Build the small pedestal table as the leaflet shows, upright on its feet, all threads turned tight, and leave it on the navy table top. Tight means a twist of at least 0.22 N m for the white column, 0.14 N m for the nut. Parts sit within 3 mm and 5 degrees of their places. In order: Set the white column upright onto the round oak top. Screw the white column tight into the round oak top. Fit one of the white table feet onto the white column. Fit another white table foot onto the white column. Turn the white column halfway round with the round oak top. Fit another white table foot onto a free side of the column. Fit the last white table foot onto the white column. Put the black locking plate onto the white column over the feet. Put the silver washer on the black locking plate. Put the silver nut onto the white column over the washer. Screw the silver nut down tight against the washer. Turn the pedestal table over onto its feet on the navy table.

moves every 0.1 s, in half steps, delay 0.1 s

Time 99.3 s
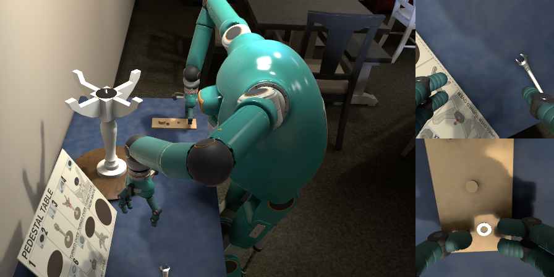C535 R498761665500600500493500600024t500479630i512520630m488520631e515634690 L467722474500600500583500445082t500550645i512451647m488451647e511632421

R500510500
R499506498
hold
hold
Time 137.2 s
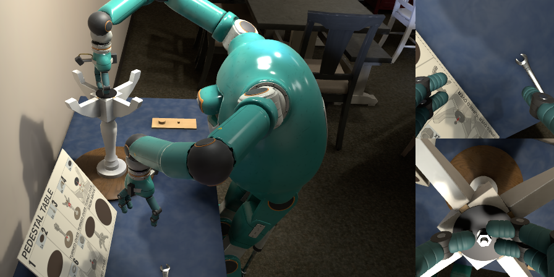C535 R426677569500600500453500588016t500481629i512511628m488517631e467606630 L467721474500600500583500445082t500550645i512451647m488451647e511631421

R503500496502384499500
R505500497502384499500e496512505
R506500499502386499500
R507500501502386499500
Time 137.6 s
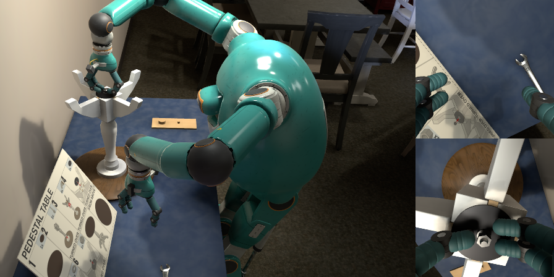C535 R427678569499600500402499520018t500482630i512516630m488517631e465610631 L467721474500600500583500445082t500550645i512451647m488451647e511632421

R505500502503384496500e496516506
R504500503503384496500
R504500503502384499500
R503502505502386499500e497512508
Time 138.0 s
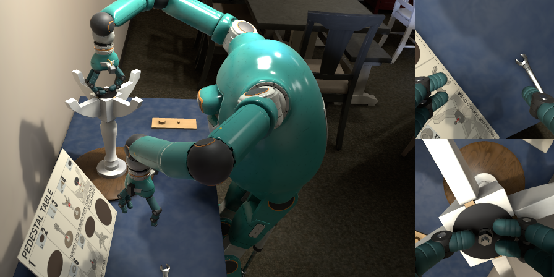C535 R428678569500600500430500429018t500482630i512516630m488517631e464615633 L467721474500600500583500445082t500550645i512451647m488451647e511631421

R502500504502386499500
R502500504502384499500
R500500504501384497500e498512505
R498500505501384497500
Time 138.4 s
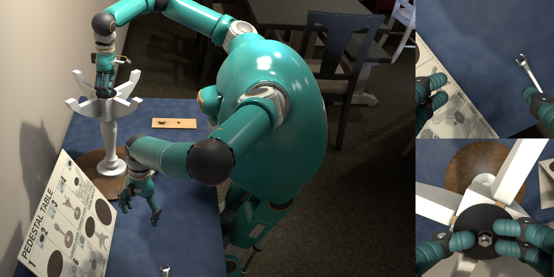C535 R428678570499600500498500400018t500482630i512516630m488517631e464617635 L467721474500600500583500445082t500550645i512451647m488451647e511632421

R497500504502384499500
R496502502502386499500e496512502
R496500502502386499500
R496500502502384499500
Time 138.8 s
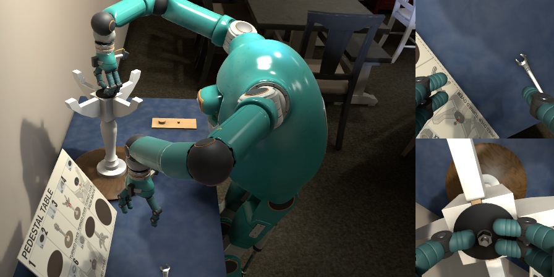C535 R428678571500600500576500435018t500482630i512516630m488517631e463619635 L467722474500600500583500445082t500550645i512451647m488451647e511632421

R496500502502384499500e497508499
R496500500502384499500
R496500500502392499500
R497500499500434500500
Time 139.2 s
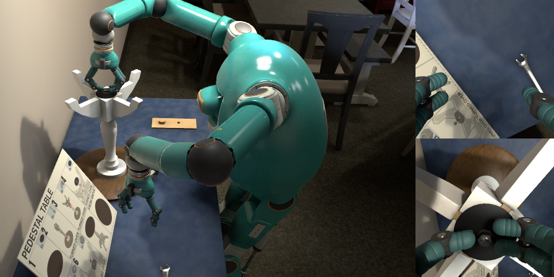C535 R427678571500600500599500517018t500482630i512516630m488517631e463622636 L467721474500600500583500445082t500550645i512451647m488451647e511632421

R497500499500478500500
R500500500
R500500500500500500500
hold
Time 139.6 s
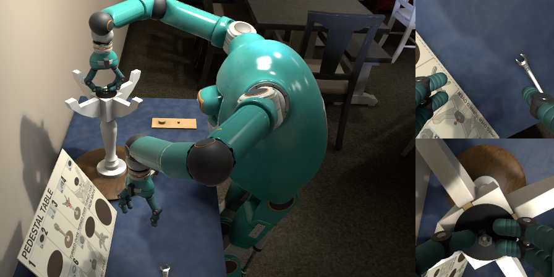C535 R426678571500600500589500545018t500482630i512516630m488517631e462623635 L467721474500600500583500445082t500550645i512451647m488451647e511632421

Rt500505500i500496501m500496500
R501500502500500500500t500506500m500495500
Ri500495500m500495500
Rt500504500i500494500m500495500
R500500500500502500500t500498500i500494500m500495500
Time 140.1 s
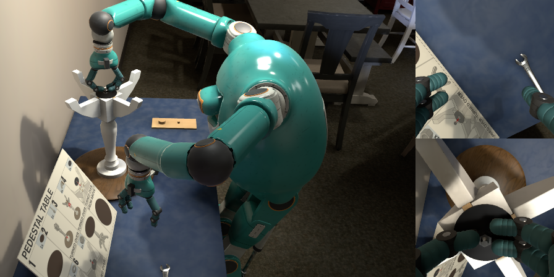C535 R426677571500600500589500545009t500487630i512512631m488513631e462623636 L467721474500600500583500445082t500550645i512451647m488451647e511632421

R500502500500504500500i500495500m500500499
R500502500500506500500t500500499i500499499m500499499
R500502500500508500500t500505497i500499498m500497498
R500500500500510500500t500508496i500497497m500494497
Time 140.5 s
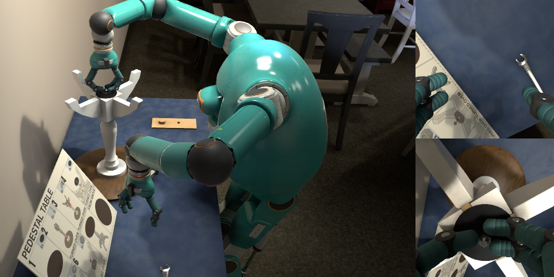C535 R427678571500600500590500543007t500485630i512507631m488512631e462623636 L468721474500600500583500445082t500550645i512451647m488451647e511632421

R500500500500524500500t500508496i500496497m500493497e503490501
R501500502500544500500t500506497i500497499
R503500501498572501500t500503499i500500501m500495498
R504502500498596501500t500502499i500502502
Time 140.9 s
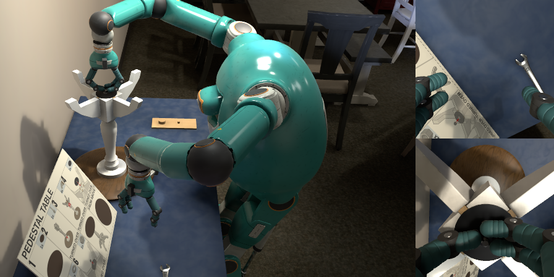C535 R427678571500600500599500517003t500488629i512504628m488512631e463622636 L468722474500600500583500445082t500550645i512451647m488451647e511632421

R504502500498608501500i500502501e504486500
R504502498500610500500t500503498i500501500m500494497
R504502498500610500500t500504498i500499499m500493497
R503502496498612501500t500505497e503486496
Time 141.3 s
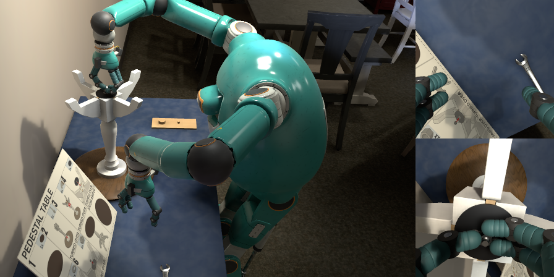C535 R428678571500600500586500449004t500488629i512505629m488512631e463620636 L467721474500600500583500445082t500550645i512451647m488451647e511631421

R503502496498612501500t500506497i500498499m500492496
R500502496498610501500i500498499m500491496
R500502496498610501500
R498502496498612501500t500507496i500498499m500490495e503482492
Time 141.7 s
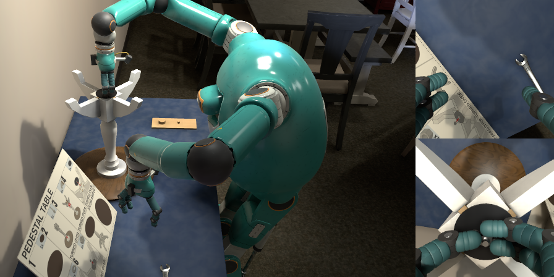C535 R428678570500600500519500402003t500488629i512504628m488512631e464617635 L468721474500600500583500445082t500550645i512451647m488451647e511631421

R495502496498612501500
R495502496498610501500
R495502498498610501500
R495502498498610501500e502484490
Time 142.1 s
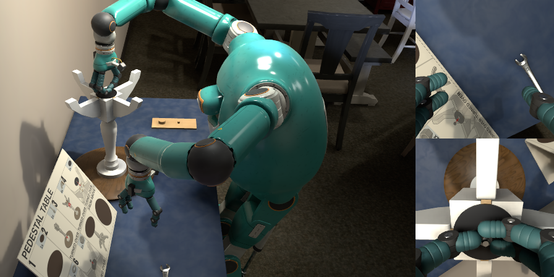C535 R428678569500600500432499427002t500488629i512502627m488512631e464614633 L468721474500600500583500445082t500550645i512451647m488451647e511632421

R493502499498612501500
R492502502498612501500
R492502502498610501500e504484491
R493502504498610501500e506478490
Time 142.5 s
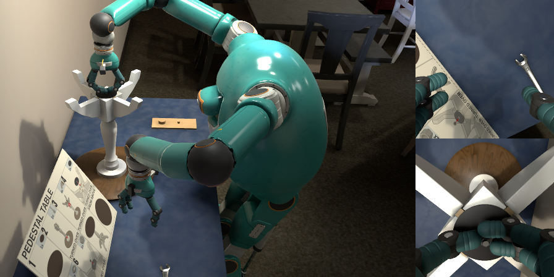C535 R427678568500600500400500492002t500488629i512502627m488512631e465611632 L468721474500600500583500445082t500550645i512451647m488451647e511632421

R493502504498612501500
R494502505498612501500
R495502507499610503500
R495502507498610501500e508480494
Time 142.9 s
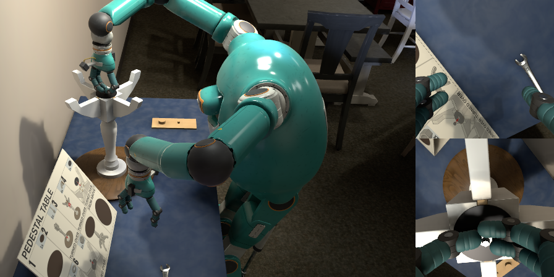C535 R426678569500600500428500569002t500488629i512502627m488512631e466608630 L468722474500600500583500445082t500550645i512451647m488451647e511632421

R496502509498610501500
R497502508498604501500
R498502505500564500500
R497502504500522500500
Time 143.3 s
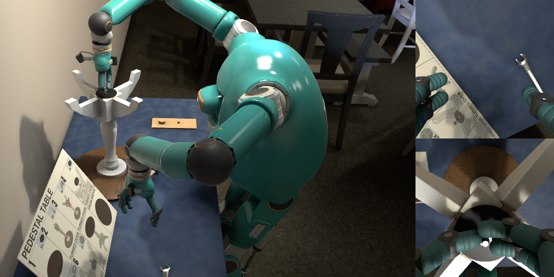C535 R426678569500600500501500600002t500488629i512502627m488512631e468604629 L468721473500600500583500445082t500550645i512451647m488451647e511631421

Rt500507497m500489494
hold
Rt500505498m500492496
Rt500502499m500497499
R499502503500496500500t500499500i500501500m500501500
Rt500498500i500502500m500502500
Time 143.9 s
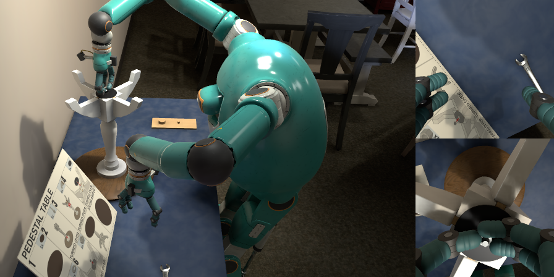C535 R426678570500600500511500599002t500488630i512502627m488512631e468604629 L468721474500600500583500445082t500550645i512451647m488451647e511631421

R499502503502488499500t500496500i500504500m500504500
R499502498502448499500t500495500i500505500m500505500e496508500
R502502495502406499500t500494501i500511502
R504500494502388499500t500497500i500511503e494516505
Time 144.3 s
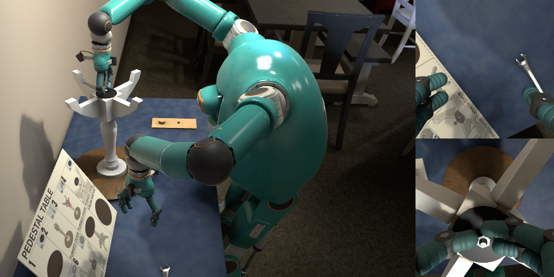C535 R426678570500600500493500600009t500484630i512505627m488515631e467604629 L467721474500600500583500445082t500550645i512451647m488451647e511631421

R503496496502386499500
R503500496502384499500t500501499m500500499
R503502496502384499500t500501500i500502501e494518505
R505500497502386499500
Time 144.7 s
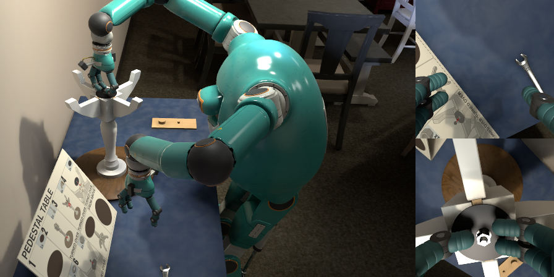C535 R426678569499600500419500559018t500481629i512515630m488517631e466609631 L468721474500600500583500445082t500550645i512451647m488451647e511632421

R506500499502386499500e496512506
R505502502501384497500i500501500
R504500503504384498500
R504500503502384499500e498510505
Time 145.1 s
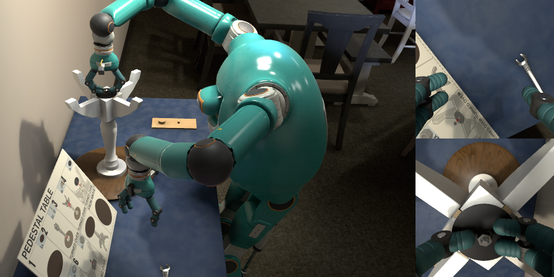C535 R427678569500600500403500476018t500482630i512516631m488517630e465612632 L468722474500600500583500445082t500550645i512451647m488451647e511632421

R505500502502384499500
R504500503502386499500
R502502504503386496500
R500500504502384499500e498510505
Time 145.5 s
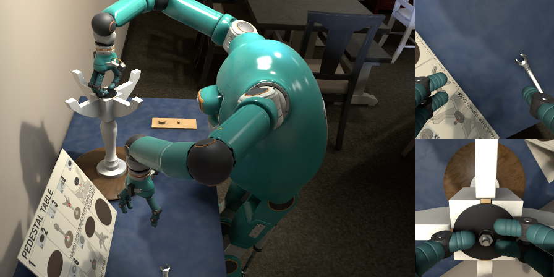C535 R428678569499600500456500410018t500482630i512517631m488517630e464615634 L468721474500600500583500445082t500550645i512451647m488451647e511631421

R500500504502384499500
R500500504502386499500
R497502504502386499500e497514504
R496500505502384499500
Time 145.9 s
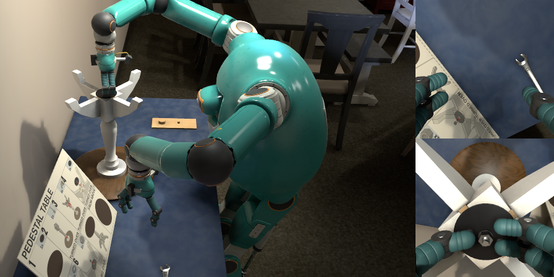C535 R428678571500600500551500414018t500482630i512517631m488517630e463619636 L468721474500600500583500445082t500550645i512451647m488451647e511631421

R496498505502384499500
R496500502502384499500e496512500
R496500500502384499500
R496500500502384499500e496508497
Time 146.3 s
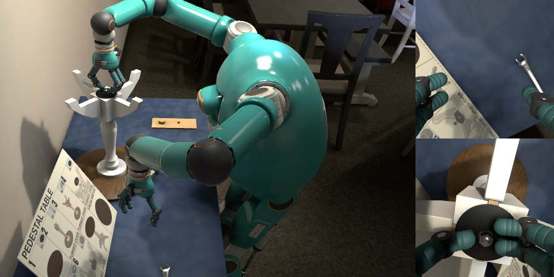C535 R427678571499600500596500474018t500482630i512517631m488517630e463621636 L467722474500600500583500445082t500550645i512451647m488451647e511632421

R496500497502394499500
R497500499502434499500
R498500501500476500500
R500500500
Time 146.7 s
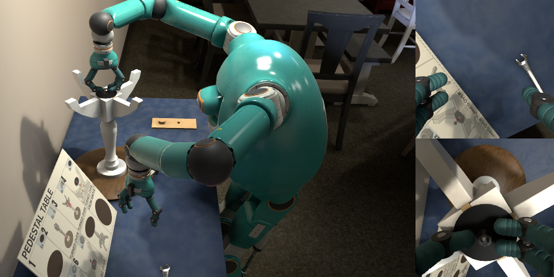C535 R426678571500600500590500544018t500482630i512517631m488517630e462623635 L467721474500600500583500445082t500550645i512451647m488451647e511632421

hold
hold
hold
R500500500500506500500t500505500i500495500m500495500
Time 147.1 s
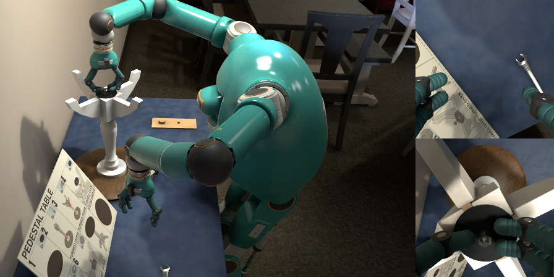C535 R426678571500600500589500545018t500482630i512517631m488517630e462623636 L467721474500600500583500445082t500550645i512451647m488451647e511632421

R500500500502512499500
R500500500502510499500t500505500i500495500m500495500
R500500500500506500500t500504500i500495500m500495500
R500500500500504500500t500498500i500495500m500498500
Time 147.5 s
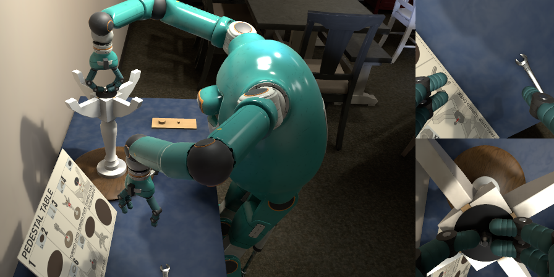C535 R426678571500600500592500540008t500487630i512512631m488513631e462623635 L467721474500600500583500445082t500550645i512451647m488451647e511632421

R500500500500506500500i500495500m500501500
R500500500500506500500i500495500
R500500500500510500500t500502499i500500499m500498499
R500500500500524500500t500505497i500499498m500495498
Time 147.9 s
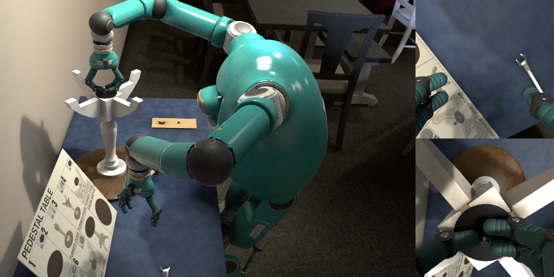C535 R426678571500600500593500535008t500485630i512506631m488513631e462623635 L467721474500600500583500445082t500550645i512451647m488451647e511632421

R501500502498544501500t500508496i500497497m500493497e503490501
R503500501498572501500t500506497i500497498
R504500500498596501500t500505498
R504502498498606501500e502488499
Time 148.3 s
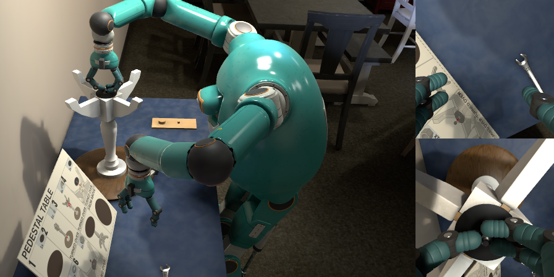C535 R427678571500600500599500483003t500488629i512504628m488513631e463622636 L467721474500600500583500445082t500550645i512451647m488451647e511631421

R505502497500610500500t500505497i500499500m500492496
R504502495500610500500t500506497m500491496
R503502496499608503500i500499500e503486496
R502502495499608503500t500507497i500498500
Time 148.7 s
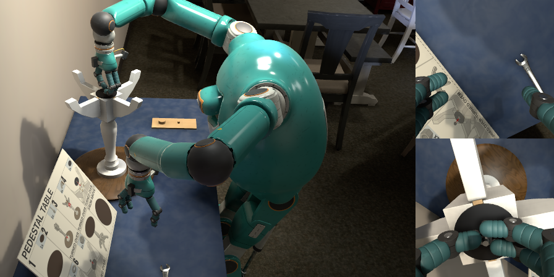C535 R428678571500600500562500422003t500488629i512503628m488513631e463620635 L467721474500600500583500445082t500550645i512451647m488451647e511632421

R500502496498610501500
R499502494498610501500e504486494
R499502494498610501500
R497502495498610501500
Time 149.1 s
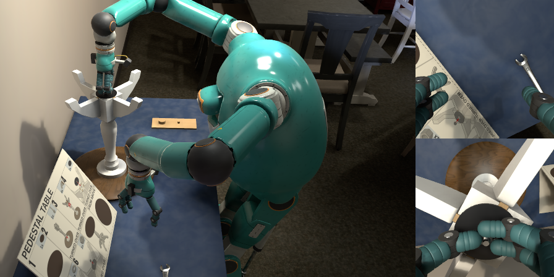C535 R428678570500600500484500401002t500489629i512502628m488513631e464616634 L467721474500600500583500445082t500550645i512451647m488451647e511632421

R495502496498610501500m500490494e502484490
R494502496498610501500
R494502496499610503500
R492502497499610503500
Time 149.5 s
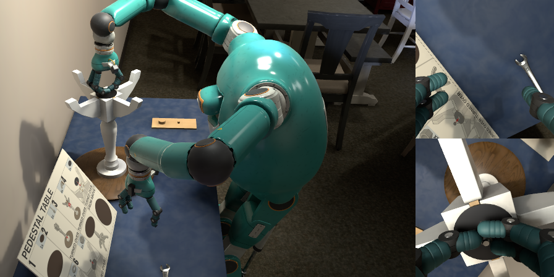C535 R428678569500600500416500445002t500489629i512502628m488513631e464613633 L468722474500600500583500445082t500550645i512451647m488451647e511632421

R491502500498610501500e504482491
R492502502498610501500
R492502502499608503500
R491502505499608503500
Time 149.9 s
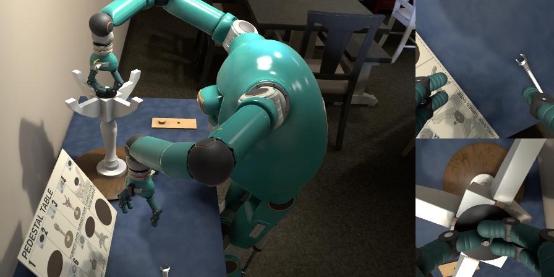C535 R427678568500600500403500525001t500489629i512502628m488513631e465610631 L468721474500600500583500445082t500550645i512451647m488451647e511631421

R492502506499610503500e506482495
R494502505498610501500e508478494
R495502507498610501500e507482496
R495500507499610503500e509480495
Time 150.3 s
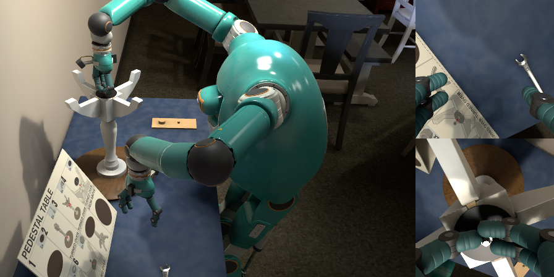C535 R426678569500600500453500588001t500489629i512502628m488513631e466606630 L468722474500600500583500445082t500550645i512451647m488451647e511632421

R497500508499602503500
R496502506500564500500
R497502504500522500500
hold
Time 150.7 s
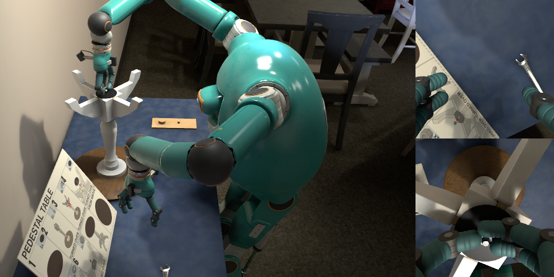C535 R426678570500600500511500599002t500488630i512502628m488512631e468603629 L468721474500600500583500445082t500550645i512451647m488451647e511631421

hold
Rt500505497m500493497
R499502503500496500500t500502499m500497499
Rt500499500i500501500m500501500
R499502503502488499500t500498500i500502500m500502500
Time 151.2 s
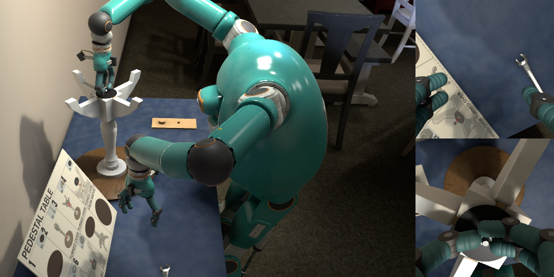C535 R426678570500600500510500599002t500488630i512502628m488512631e468603629 L468721474500600500583500445082t500550645i512451647m488451647e511631421

R498502501502448499500t500496500i500504500m500504500
R500502496502406499500t500496500i500505500m500505500
R502500495501388497500t500494500i500512502m500504500e493516504
R504500494501384497500t500497500i500511502m500502500
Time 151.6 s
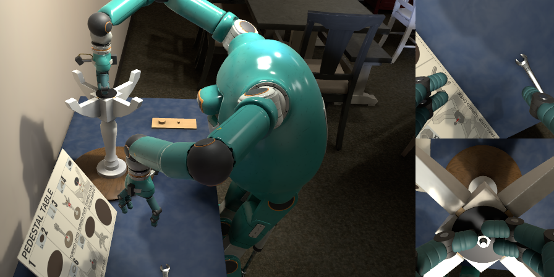C535 R426678569500600500463500593010t500484630i512506628m488516631e467606630 L467721474500600500583500445082t500550645i512451647m488451647e511631421

R504500495502384499500
R504498498502386499500i500504501e496514506
R504500500501386497500i500502501
R505500497501384497500
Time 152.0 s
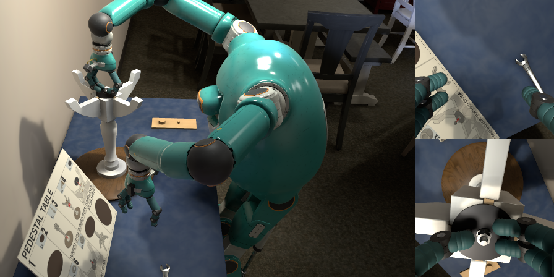C535 R427678569500600500405500531018t500481630i512516630m488517631e465609631 L467721474500600500583500445082t500550645i512451647m488451647e511631421

R506504499502384499500e496514506
R504500500502384499500
R504498503501384497500
R505502504501386497500e497514508
